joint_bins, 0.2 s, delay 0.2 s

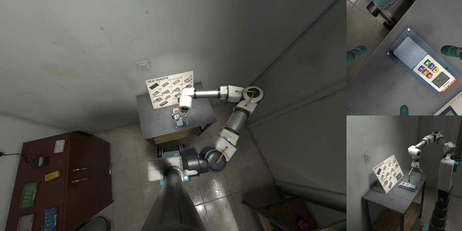R joints 106 48 -114 124 -89 74 -123, 366 -132 129, 1 0 -100, 95 30 1, 134, tips 0 -74 200, 64 37 200, -64 37 200. Torso joints 389. Base. Camera 48 -15 1068, 36 -5 -93, -14 -99 0

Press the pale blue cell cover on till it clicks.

130 129 130 129 130 130 128 255 128 123 128 132 131 128 124 131 128 128 128 128 128
